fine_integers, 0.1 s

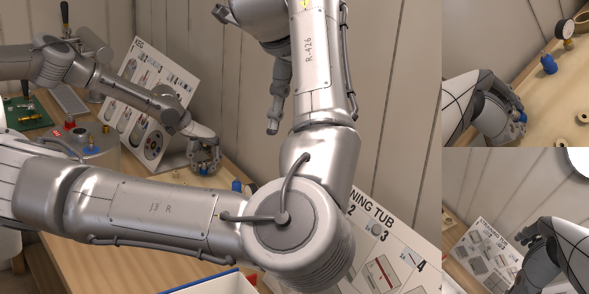R 500 -332 538, 0 0 -100, 100 0 0, 104, tips 9 -10 133, 25 112 135, 7 113 135, -11 113 131. L 814 289 41, 0 0 -100, -89 46 0, 17, tips 16 -33 134, 26 -66 136, 7 -66 135, -11 -46 61. Base. Camera -192 -962 980, 57 67 -48, 77 -64 3
49954,-33240,53822,-22193,-22196,16,10370,876,-997,13307,2489,11225,13492,652,11268,13534,-1137,11308,13135,81383,28912,4125,16270,-26830,-23,1677,1571,-3306,13372,2642,-6590,13566,685,-6616,13517,-1073,-4570,6062,0,0,0

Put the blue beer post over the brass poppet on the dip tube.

49907,-33249,53843,-22204,-22205,24,10370,877,-993,13308,2491,11221,13493,655,11266,13535,-1140,11305,13136,80605,28861,6920,17662,-25924,-50,231,1744,-5648,12492,2356,-5230,13092,626,-5505,13055,-1072,-4611,6019,18,-2,-5
